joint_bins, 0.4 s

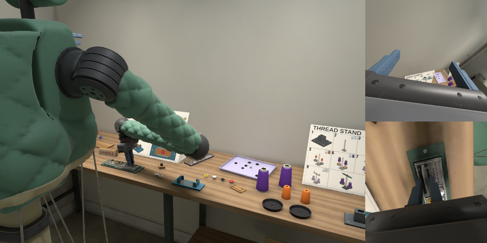R joints 48 19 -79 100 48 -102 -11, 619 56 32, -1 -18 -98, -100 6 0, 16. L joints 39 79 -19 112 -59 33 -11, 759 457 678, 71 -69 -13, -63 -71 33, 110. Torso joints 825. Base. Camera -615 -808 711, 87 39 -29, 41 -91 -1

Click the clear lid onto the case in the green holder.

139 121 122 131 131 121 107 36 128 128 128 128 128 128 128 255 128 128 128 128
